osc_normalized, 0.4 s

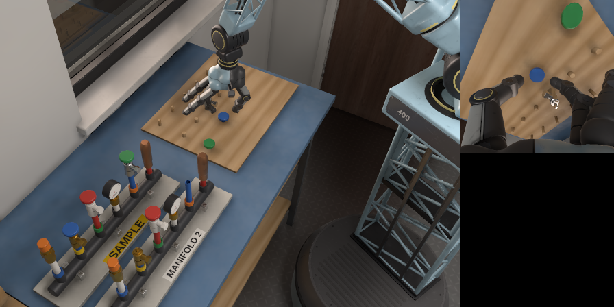R 350 -559 71, 4 -2 -100, 86 -50 5, 52, tips 0 -39 176, 30 125 157, 0 36 178, -30 124 157. Base. Camera 1024 362 1154, -40 -52 -75, -81 59 2

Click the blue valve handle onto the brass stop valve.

[0.000, -0.001, -0.028, 0.000, 0.000, 0.000, 0.32, 0.000, 0.000, 0.000, 0.000, 0.000, 0.000, 0.000, 0.000, 0.000, 0.000, 0.000, 0.000, 0.000, 0.000, 0.000]
